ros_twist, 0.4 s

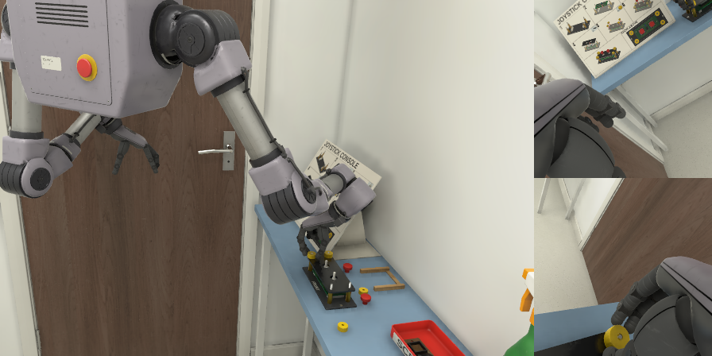R 376 -373 865, -1 0 -100, 14 99 0, 22, tips 15 27 124, 22 64 126, 5 65 125, -11 40 66, -27 38 59. L 320 189 1019, 0 0 -100, -70 72 0, 96, tips 15 12 123, 26 -105 124, 5 -106 125, -16 -106 122, -40 -102 103. Base. Camera -721 -684 1484, 87 37 -34, 41 -91 6

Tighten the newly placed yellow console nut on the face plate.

right_twist: {linear: {x: -0.001, y: 0.000, z: 0.001}, angular: {x: -0.02, y: 0.00, z: -0.32}}
right_gripper: {position: 0.005}
right_thumb: {thumb_x: 0.002, thumb_y: 0.017, thumb_z: -0.004}
right_index: {index_x: 0.001, index_y: -0.012, index_z: -0.003}
right_middle: {middle_x: 0.000, middle_y: -0.008, middle_z: -0.004}
right_ring: {ring_x: 0.000, ring_y: 0.000, ring_z: 0.000}
right_little: {little_x: 0.000, little_y: 0.000, little_z: 0.000}
left_twist: {linear: {x: 0.000, y: 0.000, z: 0.000}, angular: {x: 0.00, y: 0.00, z: 0.00}}
left_gripper: {position: 0.096}
left_thumb: {thumb_x: 0.000, thumb_y: 0.000, thumb_z: 0.000}
left_index: {index_x: 0.000, index_y: 0.000, index_z: 0.000}
left_middle: {middle_x: 0.000, middle_y: 0.000, middle_z: 0.000}
left_ring: {ring_x: 0.000, ring_y: 0.000, ring_z: 0.000}
left_little: {little_x: 0.000, little_y: 0.000, little_z: 0.000}
cmd_vel: {linear: {x: 0.000, y: 0.000}, angular: {z: 0.000}}
